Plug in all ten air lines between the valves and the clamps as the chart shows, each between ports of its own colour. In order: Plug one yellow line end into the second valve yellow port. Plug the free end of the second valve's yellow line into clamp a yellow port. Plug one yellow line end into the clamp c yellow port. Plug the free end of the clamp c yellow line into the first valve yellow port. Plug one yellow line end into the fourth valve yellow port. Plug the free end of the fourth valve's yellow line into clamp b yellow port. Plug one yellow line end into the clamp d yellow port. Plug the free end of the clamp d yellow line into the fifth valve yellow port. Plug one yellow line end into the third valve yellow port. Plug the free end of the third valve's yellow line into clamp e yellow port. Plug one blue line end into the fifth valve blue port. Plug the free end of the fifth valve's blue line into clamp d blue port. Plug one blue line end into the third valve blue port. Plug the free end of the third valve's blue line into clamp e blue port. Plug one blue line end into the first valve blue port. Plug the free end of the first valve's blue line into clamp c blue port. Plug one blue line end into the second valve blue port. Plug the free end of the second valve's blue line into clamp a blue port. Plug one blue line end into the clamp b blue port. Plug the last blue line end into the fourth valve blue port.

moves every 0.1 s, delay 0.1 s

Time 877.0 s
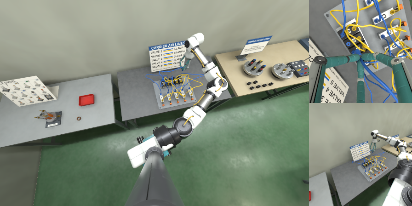C568 R568710427489599494430488429004t500492699i508505700m494504699e601653344 E472569

hold
hold
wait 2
R498508501500501500500
R496520504499502501500
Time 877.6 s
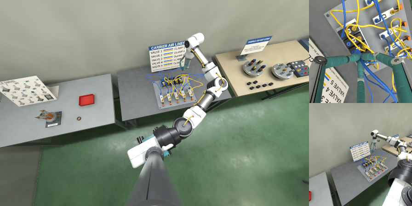C568 R568710427489599494430488429004t500492699i508505700m494504699e601654344 E472569

R493534508499502501500
R490541514499503502500
R486532524498506502500
R482520533498508503500
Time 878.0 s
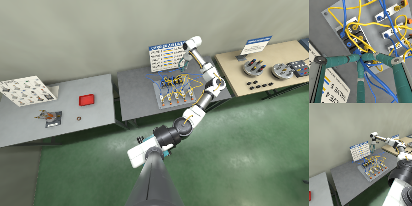C568 R566720430488599493429487431004t500492699i508505700m494504699e599656346 E472569

R480520534498509503500
R483529528498507503500
R490537516499505502500e467512519
R496538506e480511511
